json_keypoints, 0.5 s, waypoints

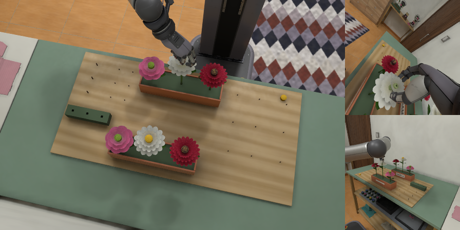R 429 -146 1039, 0 0 -100, 39 92 0, 36, tips 12 15 105, 20 63 105, 5 64 105, -9 35 51. Base. Camera 886 -65 1859, -31 -8 -95, -21 98 -1
{"arm": {"points": [428.8, -146.1, 1159.4, 418.1, -171.7, 1039.4, 439.8, -119.8, 1039.5], "thumb": [12.0, 14.8, 104.6], "index": [19.8, 63.3, 105.1], "middle": [5.2, 63.9, 104.9], "ring": [-8.7, 34.8, 51.1]}, "base": [0.0, 0.0, 0.000]}

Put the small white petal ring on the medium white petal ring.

{"arm": {"points": [428.1, -146.3, 1147.6, 420.2, -165.0, 1027.5, 436.2, -127.0, 1027.6], "thumb": [12.5, 18.5, 104.3], "index": [19.7, 61.1, 104.9], "middle": [5.1, 63.0, 104.4], "ring": [-8.6, 34.9, 51.0]}}
